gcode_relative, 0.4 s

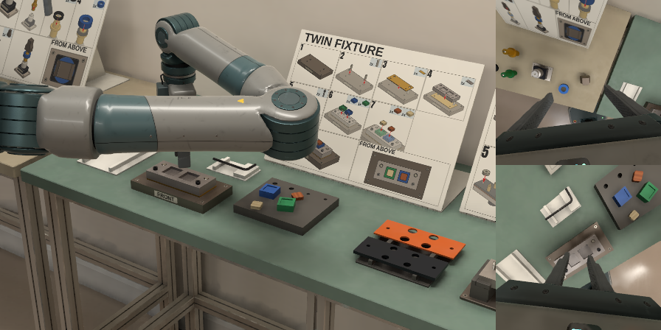R 371 -421 80, -1 1 -100, -93 -37 0, 44. L 672 36 284, 0 0 -100, 0 -100 0, 128. Camera -1098 -820 817, 88 16 -45, 17 -98 -1

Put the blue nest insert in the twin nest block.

T1 G91 G1 X-9.6 Y-90.9 Z-3.5 A0.0 B-0.3 C27.3 S44.3
T2 G91 G1 X-0.2 Y0.2 Z0.1
